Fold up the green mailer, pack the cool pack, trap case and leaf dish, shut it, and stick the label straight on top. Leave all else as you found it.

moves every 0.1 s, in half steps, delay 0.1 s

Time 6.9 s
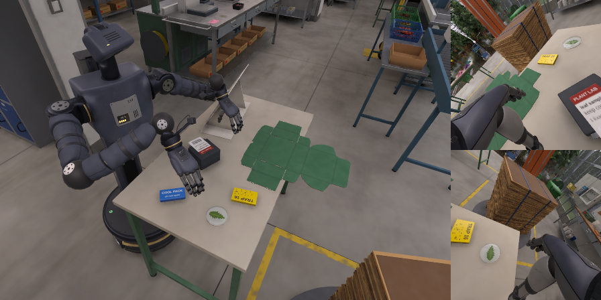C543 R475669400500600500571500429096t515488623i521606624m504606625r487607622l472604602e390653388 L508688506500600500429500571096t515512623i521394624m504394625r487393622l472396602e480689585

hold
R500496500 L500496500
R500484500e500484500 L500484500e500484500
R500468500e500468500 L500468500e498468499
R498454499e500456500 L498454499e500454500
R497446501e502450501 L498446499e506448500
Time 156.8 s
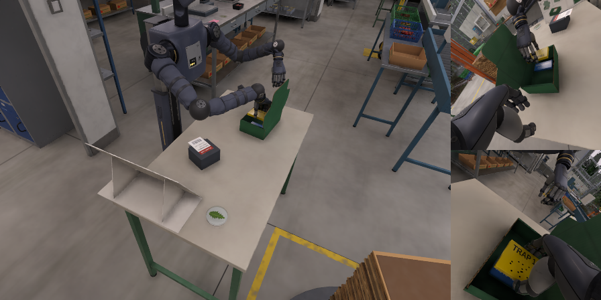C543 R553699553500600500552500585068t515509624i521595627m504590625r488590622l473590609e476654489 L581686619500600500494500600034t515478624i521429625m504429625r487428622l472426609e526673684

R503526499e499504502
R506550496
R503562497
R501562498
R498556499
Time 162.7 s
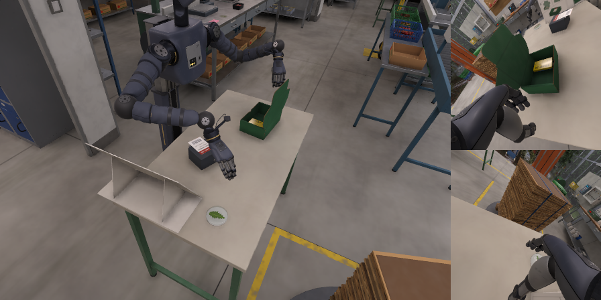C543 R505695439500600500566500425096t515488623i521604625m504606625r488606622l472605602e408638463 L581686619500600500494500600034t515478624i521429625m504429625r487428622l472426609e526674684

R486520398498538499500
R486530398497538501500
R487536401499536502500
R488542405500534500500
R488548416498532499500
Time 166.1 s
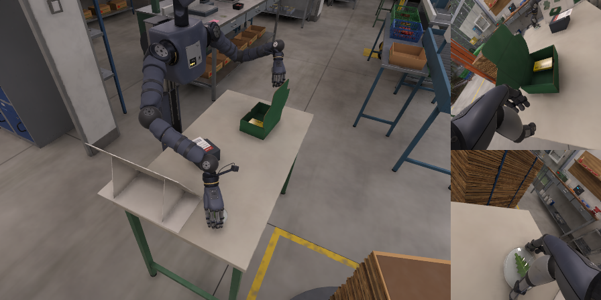C543 R500723401500600500523500403091t515492624i521599626m504599625r488600622l472601604e428652466 L581686619500600500494500600034t515478624i521429625m504429625r487428622l472426609e526673684

Rm500495500r500496500
Rm500495500r500496500
Rm500501500r500498500
Rt500505502i500502500m500501500
Rt500510503i500499500m500499500
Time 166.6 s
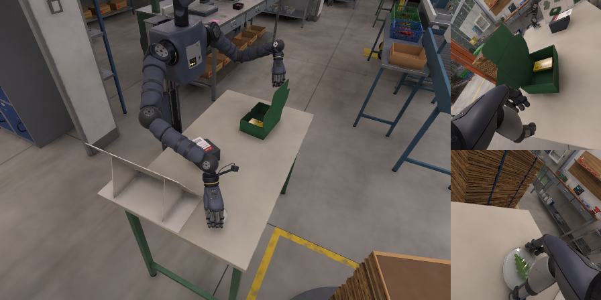C543 R500723401500600500523500403091t515492624i521600626m504595625r488594622l472605602e428652466 L581686619500600500494500600034t515478624i521429625m504429625r487428622l472426609e526673684

Rt500510502m500496500r500499500
hold
Rt500506501m500495500
hold
hold
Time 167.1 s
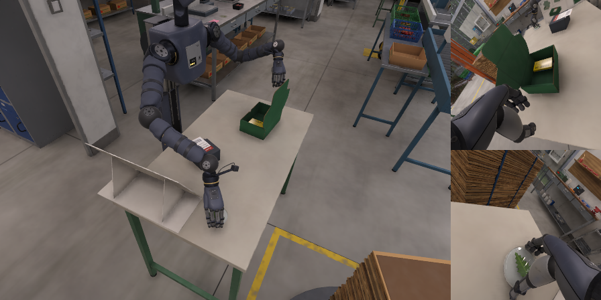C543 R500723401500600500523500403087t515496625i521599626m504596625r488594622l472605602e428652466 L581686619500600500494500600034t515478624i521429625m504429625r487428622l472426609e526673684

Rt499505501
R500494500
R500466500
R500432500
R500410500
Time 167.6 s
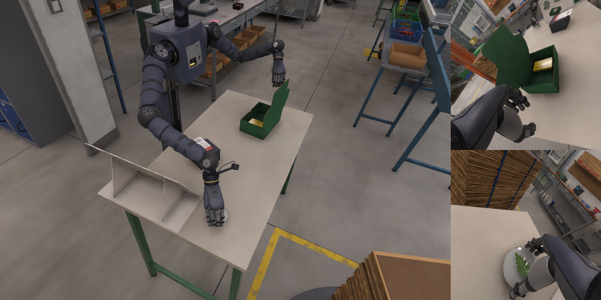C543 R500718401500600500523500403087t515496625i521599626m504596625r488594622l472605602e427651466 L581686619500600500494500600034t515478624i521429625m504429625r487428622l472426609e526673684

R499404502
R500408500
R500422500
R500452500e496480494
Re497486497
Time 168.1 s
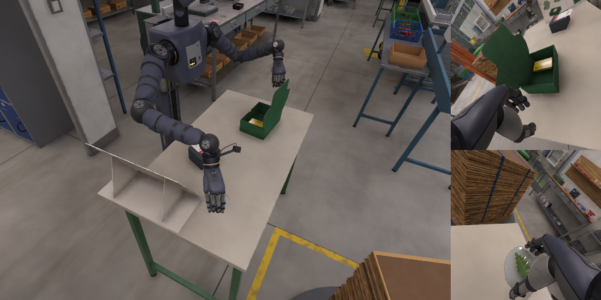C543 R500695401500600500523500403087t515496625i521599626m504596625r488594622l472605602e423643463 L581686619500600500494500600034t515478624i521429625m504429625r487428622l472426609e526673684

R500500500
hold
B500500502
B496500512
B489500529
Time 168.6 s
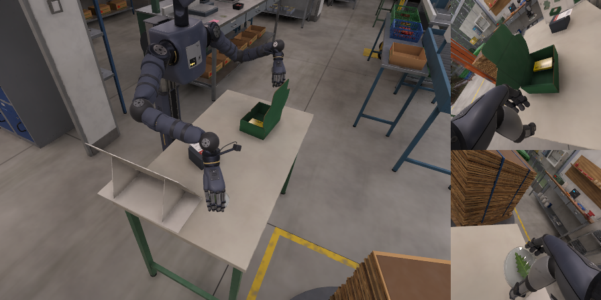C543 R501695401500600500524500403087t515496625i521599626m504596625r488594622l472605602e422641463 L581686620500600500494500600034t515478624i521429625m504429625r487428622l472426609e526673685

R501496504 L499500504 B484499543
R500494506 B483499547
L498498506 B486500537
R501502498500500500500 B493500517
R498504493 L503500492
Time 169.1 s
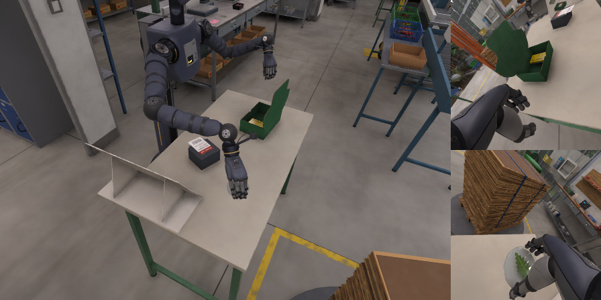C543 R521694416500600499537499407087t515496625i521599626m504596625r488594622l472605602e435641465 L570686644500600500480500598034t515478624i521429625m504429625r487428622l472426609e508673699

hold
hold
hold
R499496504
hold
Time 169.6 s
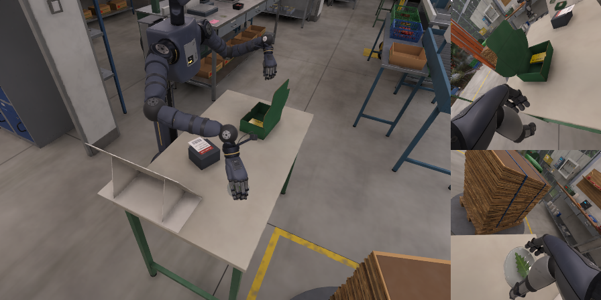C543 R520694415500600500537500407087t515496625i521599626m504596625r488594622l472605602e435641465 L570686643500600500480500598034t515478624i521429625m504429625r487428622l472426609e507673699

hold
hold
Rt498505500i500499500m501494500
R500498506
R499498534500496500500
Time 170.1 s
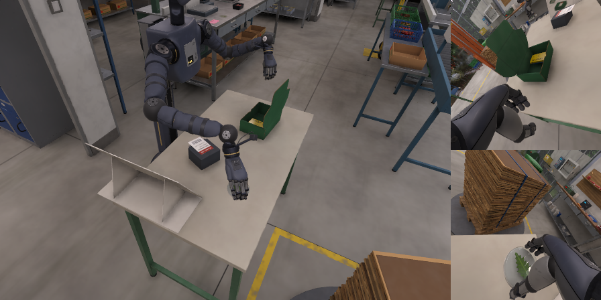C543 R520695415500600500537500407086t515496625i521598626m504596625r488594622l472605602e435641465 L570686642500600500480500598034t515478624i521429625m504429625r487428622l472426609e507673699

R498500567500490500500
R499500590500486500500t500506501i500499500m500493500r500498500
R500498601500484500500
R501498604500484500500
R501500604502486501500
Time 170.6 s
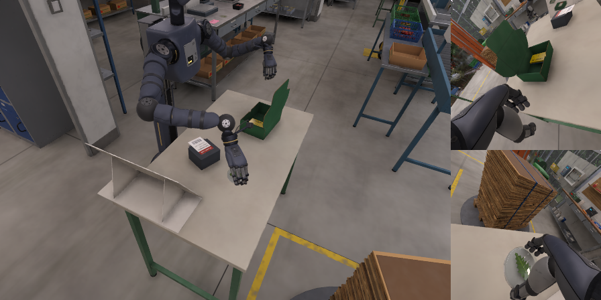C543 R521695439500600499548499412086t514496625i521597626m504595625r488592622l472605602e427641465 L570686642500600500480500598034t515478624i521429625m504429625r487428622l472426609e507673699

R501500604502486501500
R501498604502484501500t501507501i500499501e500498500
R501498604502484501500
R501498602500484500500
R501500604500484500500
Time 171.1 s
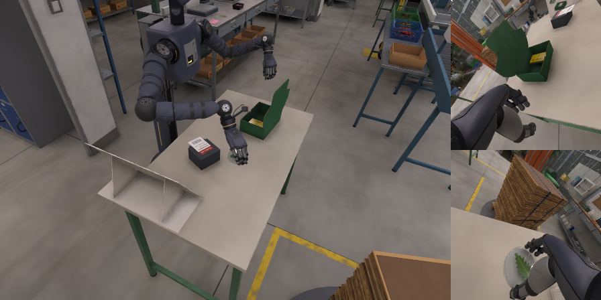C543 R521694466500600499559499420086t515496625i521598627m504595625r488592622l472605602e427642465 L570686642500600500480500598034t515478624i521429625m504429625r487428622l472426609e507673699

R501500604502484501500
R501500604502484501500
R503500602500486500500e539518509
R508500602499486502500
R514500602501486503500
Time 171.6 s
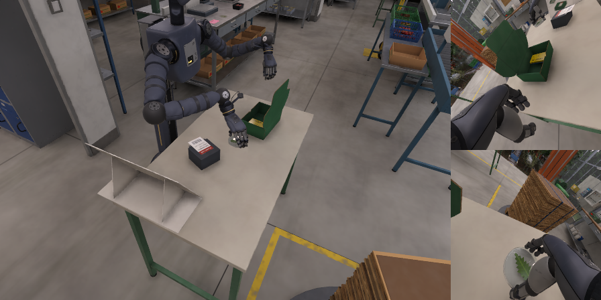C543 R522694491501600499569499428086t515496625i521597627m504595625r488592622l472605602e433646467 L570686642500600500480500598034t515478624i521429625m504429625r487428622l472426609e507673699

R519500601502486501500
R523500601500488500500
R527500600500488500500e578526537
R532500598500490500500e581522542
R540500594502490501500e581522548
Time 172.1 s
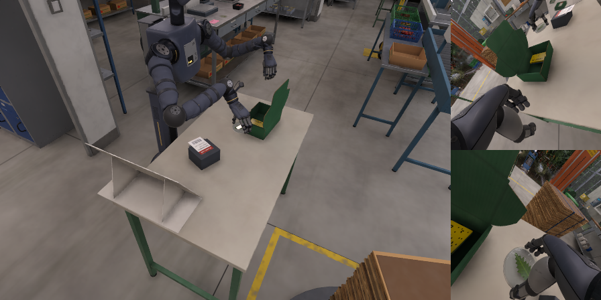C543 R528694518500600499577500436086t515496625i521597627m504595625r488592622l472605602e451654474 L570686642500600500480500598034t515478624i521429625m504429625r487428622l472426609e507673699

R544502593502492501500e582520557
R550502591500492500500
R553500588500494500500
R555502586501494498500
R558502585501494498500e567502571
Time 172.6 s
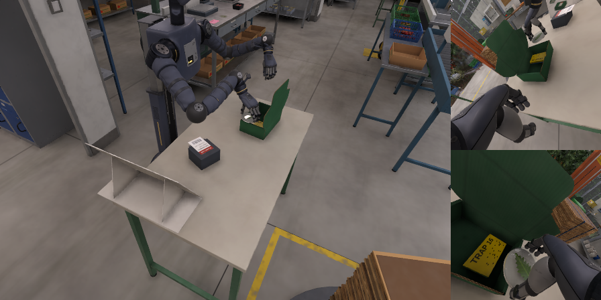C543 R541695542500600500581500442086t515496625i521597627m504595625r488592622l472605602e473659489 L570686642500600500480500598034t515478624i521429625m504429625r487428622l472426609e507673699

R558502583500494500500e564496572
R558500583500494500500e558494577
R558502585500494500500e553494579
R558502583501496498500e547490579
R553514567501496498500
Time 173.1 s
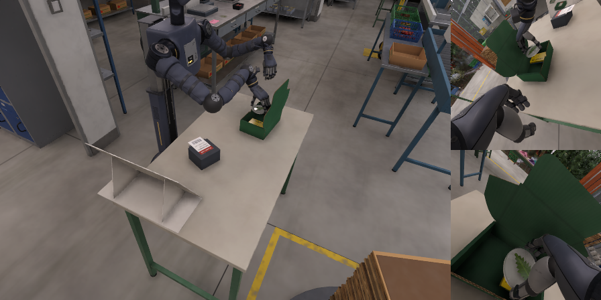C543 R557695565499600500584500446086t515496625i521597627m504595625r488592622l472605602e490658510 L570686642500600500480500598034t515478624i521429625m504429625r487428622l472426609e507673699

R545524547501496498500
R526520522
R509508505
hold
hold
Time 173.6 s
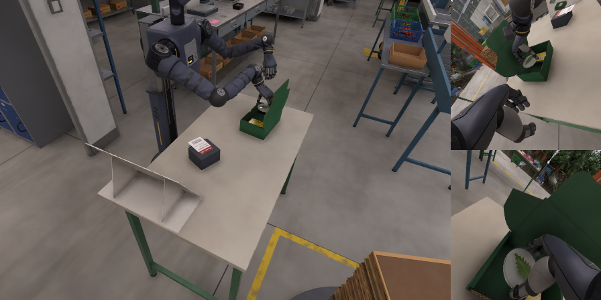C543 R565699574500600500585500448086t515496625i521597627m504595625r488592622l472605602e495658522 L570686642500600500480500598034t515478624i521429625m504429625r487428622l472426609e507673699

hold
hold
hold
R498500499
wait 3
R501530496
R504564495
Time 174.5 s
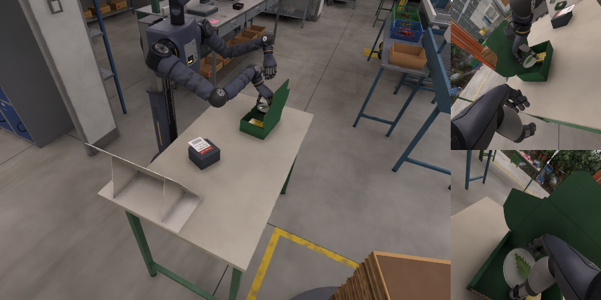C543 R565699574500600500585500448086t515496625i521597627m504595625r488592622l472605602e495658521 L570686642500600500480500598034t515478624i521429625m504429625r487428622l472426609e507673699

R503582497
R502580501e488526511
R499568502
R500552500
R500530500
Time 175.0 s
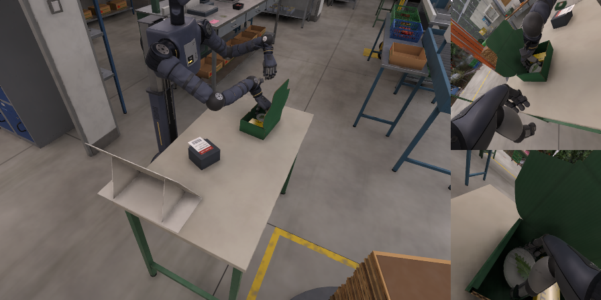C543 R565718573500600500585500448086t515496625i521597627m504595625r488592622l472605602e492665524 L570686642500600500480500598034t515478624i521429625m504429625r487428622l472426609e507673699

hold
hold
hold
hold
Rt500505501i500499500m500495500
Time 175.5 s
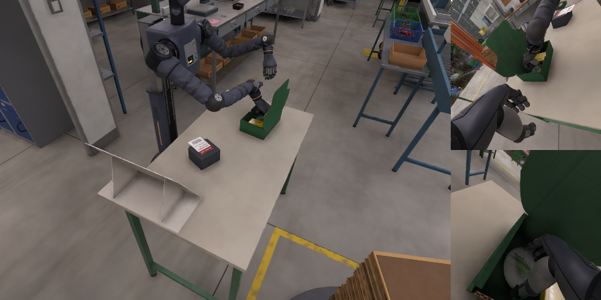C543 R565722573500600500585500448086t515496625i521597627m504595625r488592622l472605602e491666525 L570686642500600500480500598034t515478624i521429625m504429625r487428622l472426609e507673699

Rt500502500i500499500m500498500
Rt500499500i500501500m500501500r500501500
Rt500498500i500503499m500502500r500503500
Rt500497500i500503499m500504500r500504500
Rt500496499m500504500r500505500
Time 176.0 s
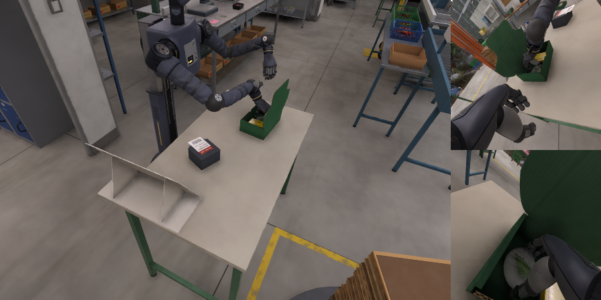C543 R565722573500600500585500448089t515493624i521598627m504597625r488594622l472605602e491666525 L570686642500600500480500598034t515478624i521429625m504429625r487428622l472426609e507673699

Rt500496499i500506498m500508500r500509500
Ri500508498m500506500r500509500
Rr500507500
Ri500506498l500499500
Ri500503499
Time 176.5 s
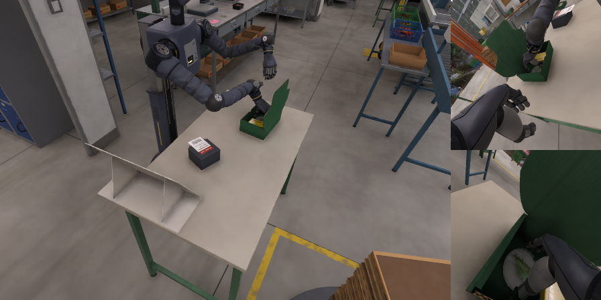C543 R565722573500600500585500448096t515489623i521603625m504605626r488605622l472605602e491666525 L570686642500600500480500598034t515478624i521429625m504429625r487428622l472426609e507673699

hold
Rl500498501
hold
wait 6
R497472501
R497442501
